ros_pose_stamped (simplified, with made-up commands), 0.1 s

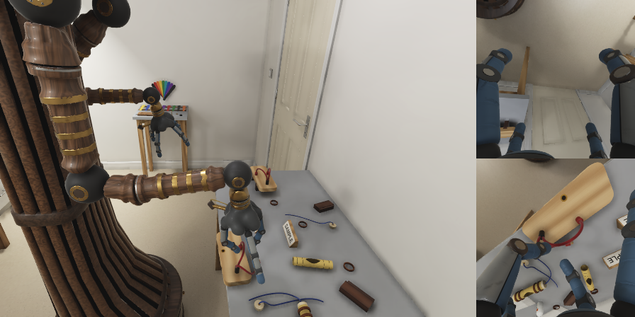R 535 -300 118, 14 1 -99, 98 16 14, 30, tips 0 -25 179, 146 0 158, 0 25 179, -144 0 159. L 239 425 190, 23 26 -94, -87 48 -8, 195, tips 0 110 179, 110 0 179, 0 -110 179, -110 0 179. Base. Camera 380 -902 757, 16 88 -45, 99 -15 6
right_pose: {position: {x: 0.5348, y: -0.3001, z: 0.1178}, orientation: {x: 0.646, y: 0.760, z: 0.051, w: 0.051}}
right_gripper: {position: 0.0301}
right_thumb: {thumb_x: 0.0000, thumb_y: -0.0248, thumb_z: 0.1792}
right_index: {index_x: 0.1455, index_y: 0.0001, index_z: 0.1580}
right_middle: {middle_x: 0.0003, middle_y: 0.0249, middle_z: 0.1791}
right_ring: {ring_x: -0.1445, ring_y: 0.0002, ring_z: 0.1590}
left_pose: {position: {x: 0.2394, y: 0.4245, z: 0.1897}, orientation: {x: -0.505, y: 0.845, z: 0.052, w: 0.166}}
left_gripper: {position: 0.1954}
left_thumb: {thumb_x: 0.0000, thumb_y: 0.1098, thumb_z: 0.1788}
left_index: {index_x: 0.1098, index_y: 0.0000, index_z: 0.1788}
left_middle: {middle_x: 0.0000, middle_y: -0.1098, middle_z: 0.1788}
left_ring: {ring_x: -0.1098, ring_y: 0.0000, ring_z: 0.1788}
base: {forward: 0.0000, left: 0.0000, turn_left: 0.000}

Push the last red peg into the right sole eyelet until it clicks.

right_pose: {position: {x: 0.5399, y: -0.2966, z: 0.1224}, orientation: {x: 0.478, y: 0.874, z: 0.048, w: 0.074}}
right_gripper: {position: 0.0305}
right_index: {index_x: 0.1453, index_y: 0.0001, index_z: 0.1582}
right_middle: {middle_x: 0.0004, middle_y: 0.0256, middle_z: 0.1791}
right_ring: {ring_x: -0.1470, ring_y: 0.0002, ring_z: 0.1571}
left_pose: {position: {x: 0.2393, y: 0.4243, z: 0.1898}, orientation: {x: -0.505, y: 0.845, z: 0.052, w: 0.166}}
left_middle: {middle_x: 0.0000, middle_y: -0.1099, middle_z: 0.1788}
base: {forward: 0.0000, left: -0.0002, turn_left: 0.000}
